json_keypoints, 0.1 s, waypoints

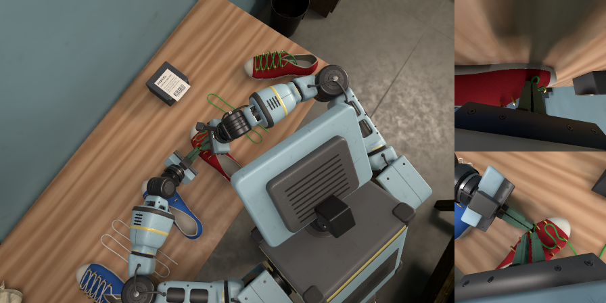R 536 89 102, 23 47 -85, 86 -51 -5, 8. L 548 127 54, 21 -78 -59, 97 8 24, 2. Base. Camera 321 182 1175, 14 -13 -98, -64 -77 1
{"right": {"points": [508.8, 32.7, 204.8, 524.4, 95.8, 103.0, 548.2, 81.7, 101.7]}, "left": {"points": [522.8, 220.7, 124.3, 558.7, 127.8, 56.5, 537.7, 126.0, 51.3]}, "base": [0.0, 0.0, 0.000]}

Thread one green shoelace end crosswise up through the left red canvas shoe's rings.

{"right": {"points": [502.5, 22.1, 189.9, 525.0, 95.1, 96.5, 547.6, 81.6, 95.1]}, "left": {"points": [523.4, 220.7, 124.6, 558.4, 127.8, 56.5, 539.1, 126.1, 51.8]}, "base": [0.1, 0.2, -0.001]}
